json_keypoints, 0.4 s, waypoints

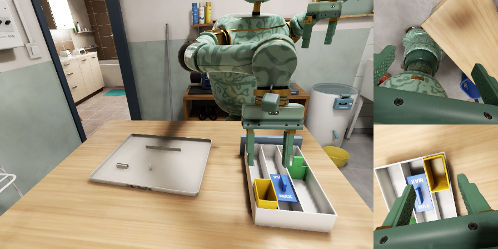R 635 -461 149, 22 -15 -96, -59 -81 -1, 60. L 411 -27 333, 0 0 -100, 0 -100 0, 110. Base. Camera 877 -757 424, -81 37 -45, 45 89 -7
{"right": {"points": [609.0, -443.0, 265.1, 658.8, -428.3, 149.7, 611.4, -493.2, 149.0]}, "left": {"points": [411.5, -27.0, 453.1, 411.4, -91.9, 333.1, 411.3, 38.1, 333.2]}, "base": [0.0, 0.0, 0.000]}

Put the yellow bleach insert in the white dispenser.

{"right": {"points": [586.5, -427.3, 307.3, 637.8, -409.2, 191.7, 585.9, -480.1, 191.0]}, "left": {"points": [411.2, -27.1, 453.2, 411.2, -92.0, 333.2, 411.1, 38.0, 333.3]}, "base": [0.3, 0.1, 0.000]}
